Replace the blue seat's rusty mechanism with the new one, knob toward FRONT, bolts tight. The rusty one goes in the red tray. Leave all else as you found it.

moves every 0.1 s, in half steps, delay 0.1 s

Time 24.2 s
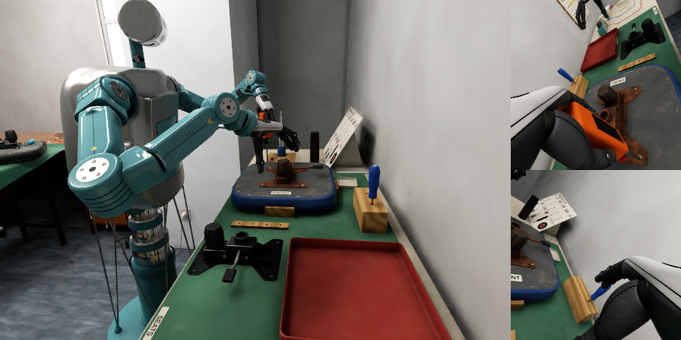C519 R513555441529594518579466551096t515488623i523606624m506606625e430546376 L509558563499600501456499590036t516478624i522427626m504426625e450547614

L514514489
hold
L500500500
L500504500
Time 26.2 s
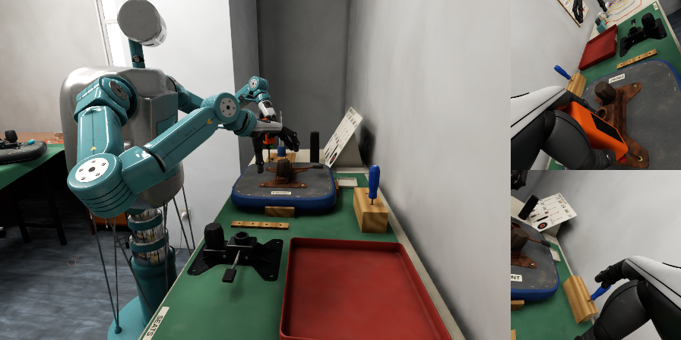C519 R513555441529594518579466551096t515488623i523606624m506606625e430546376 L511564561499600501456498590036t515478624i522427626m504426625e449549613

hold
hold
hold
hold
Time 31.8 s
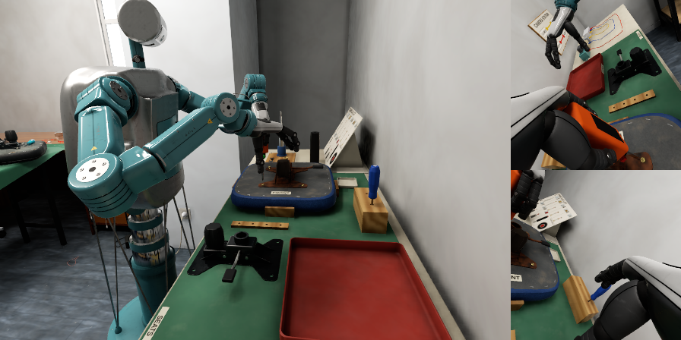C519 R513555441529594518579466551096t515488623i523606624m506606625e430546376 L502561512499600501474499597036t516478624i520427626m505427625e469553586

L500502500
L500504500
L500506500t501470490i500523493
L500506500
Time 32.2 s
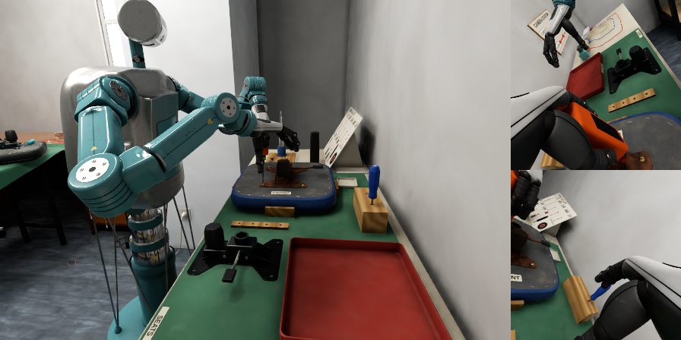C519 R513555441529594518579466551096t515488623i523606624m506606625e430546376 L502562512500600501474499597036t516478624i520427626m505427625e468553586

L498506499
L498506499
L500506500
L500508500
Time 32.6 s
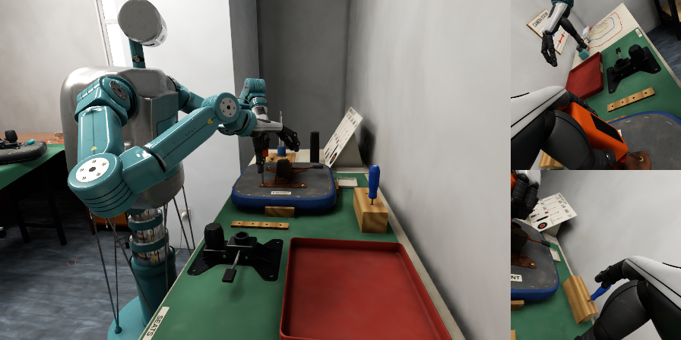C519 R513555441529594518579466551096t515488623i523606624m506606625e430546376 L502563512500600501474499597036t515478624i520427626m505426625e468554586

L500508500
L500510500
hold
L499510502
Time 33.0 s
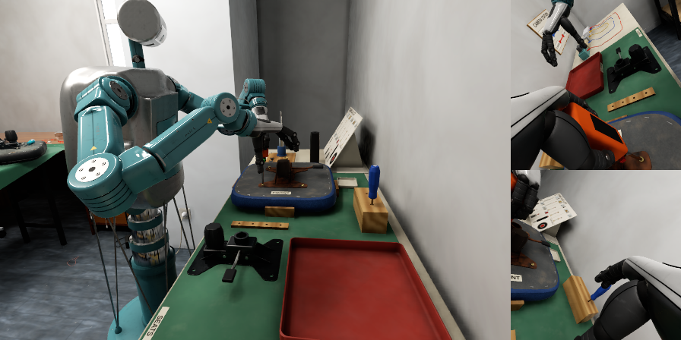C519 R513555441529594518579466551096t515488623i523606624m506606625e430546376 L502564512500600501474499597036t514478624i520428625m505426625e468554586

hold
hold
hold
L500512500
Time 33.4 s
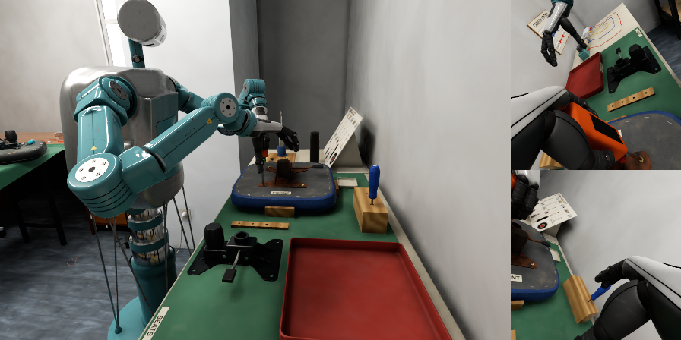C519 R513555441529594518579466551096t515488623i523606624m506606625e430546376 L502564512500600501474499597036t514478624i520428625m505426625e468554586

hold
Lt505470491
L501512503
hold
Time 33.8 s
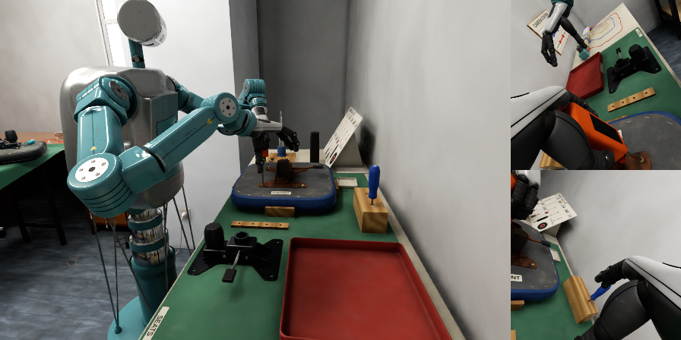C519 R513555441529594518579466551096t515488623i523606624m506606625e430546376 L502564511500600501474499597036t514478624i520428625m505426625e468554586

hold
hold
L499512502
hold
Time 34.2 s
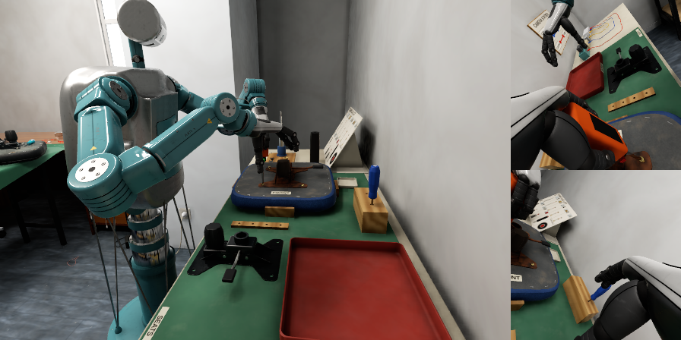C519 R513555441529594518579466551096t515488623i523606624m506606625e430546376 L502563512500600501474499597036t514478624i520428625m505426625e468554586

hold
hold
Lt506470491m500508498
L500512500
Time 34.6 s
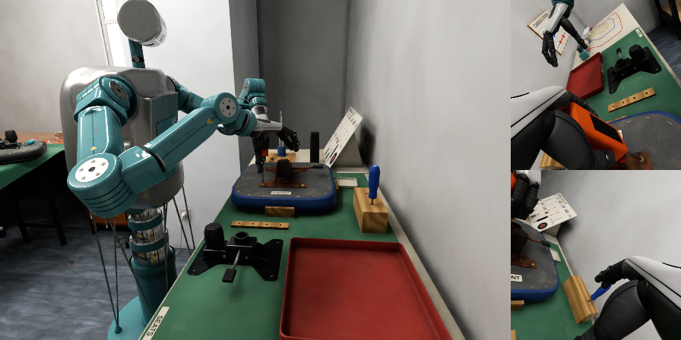C519 R513555441529594518579466551096t515488623i523606624m506606625e430546376 L502563512500600501474500597036t514478624i520428625m505426625e468554586

hold
hold
hold
hold
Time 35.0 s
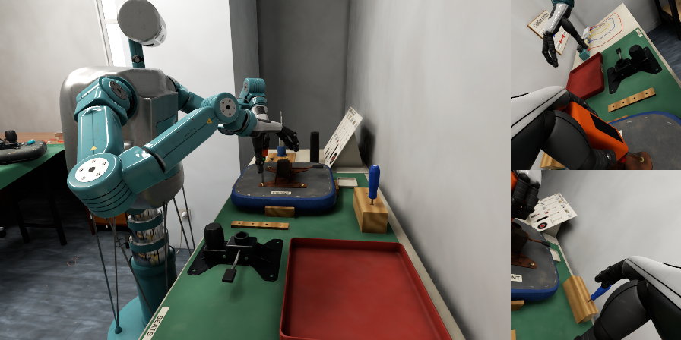C519 R513555441529594518579466551096t515488623i523606624m506606625e430546376 L502563511500600501474499597036t516478624i520428625m505427625e468554586

L501512503
hold
hold
hold
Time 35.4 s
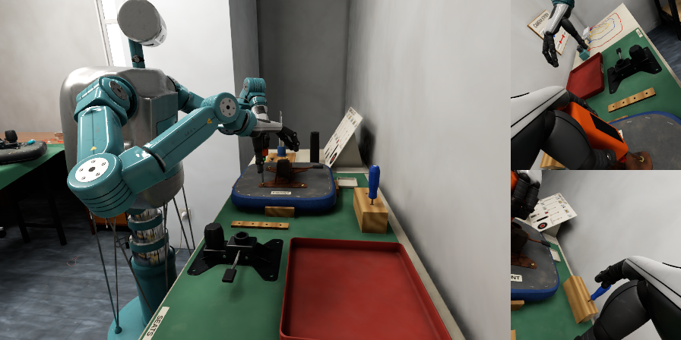C519 R513555441529594518579466551096t515488623i523606624m506606625e430546376 L502563512500600501474499597036t516478624i520428625m505427625e468554586

L499512502
hold
hold
hold
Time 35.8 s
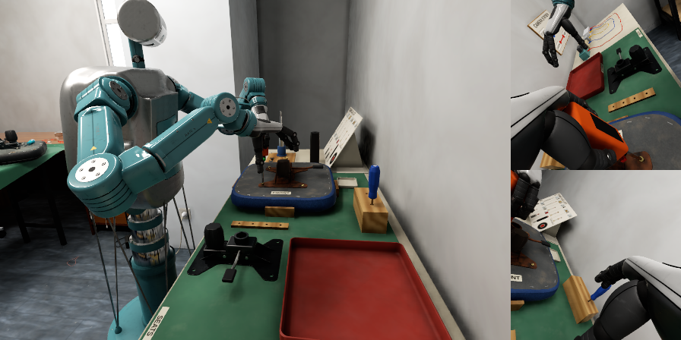C519 R513555441529594518579466551096t515488623i523606624m506606625e430546376 L502563512500600501474499597036t516478624i520428625m505427625e468554586

hold
hold
hold
Lt503470491m500507498
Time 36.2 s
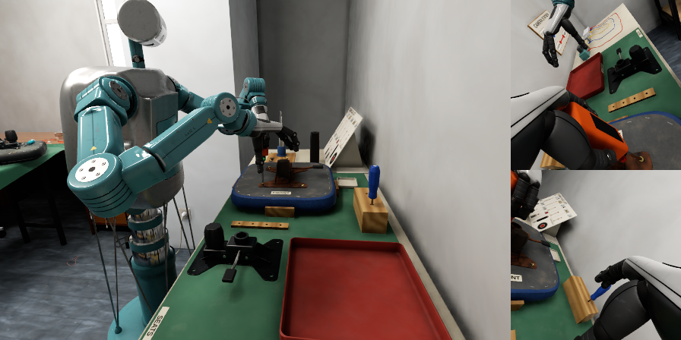C519 R513555441529594518579466551096t515488623i523606624m506606625e430546376 L502563512500600501474499597036t516478624i520428625m505427625e468554586

hold
hold
hold
hold
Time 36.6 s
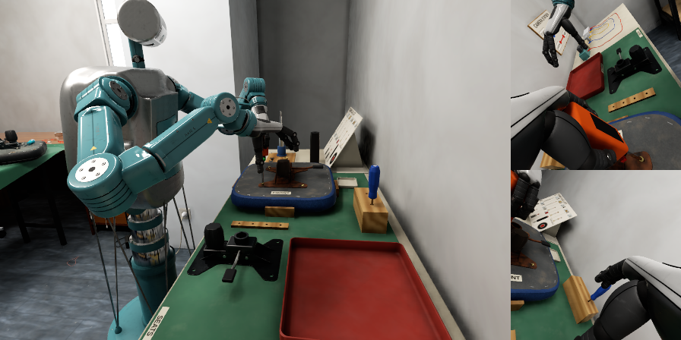C519 R513555441529594518579466551096t515488623i523606624m506606625e430546376 L502563512500600501474499597036t516478624i520428625m504427625e468554586

hold
hold
hold
hold
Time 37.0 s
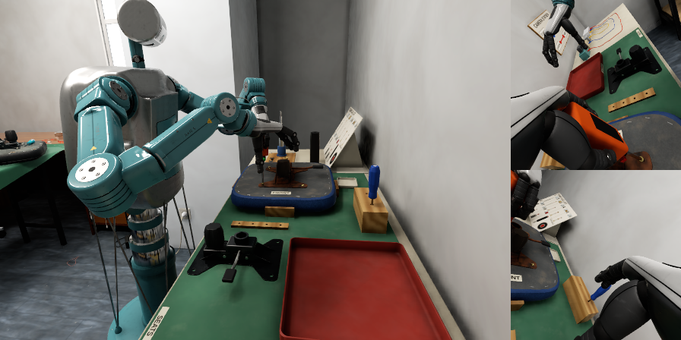C519 R513555441529594518579466551096t515488623i523606624m506606625e430546376 L502563512500600501474499597036t516478624i520428625m504427625e468554586

L500490500
L503468499
L515454491500498500500t502470490
L529458484500494500500
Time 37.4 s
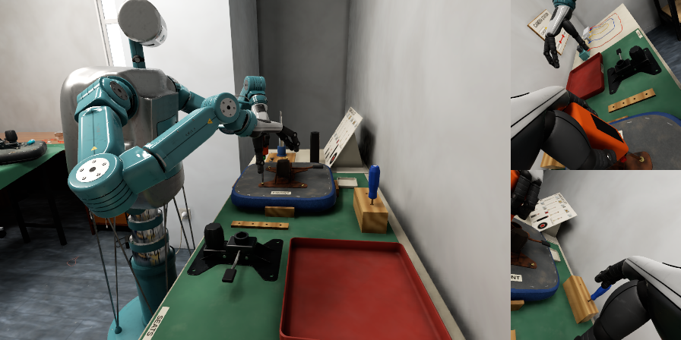C519 R513555441529594518579466551096t515488623i523606624m506606625e430546376 L503559512500600501474499597036t516478624i520428625m504427625e471550584

L551476472500488500500
L575494463500484500500
L593502467500482500500
L598506476501480498500
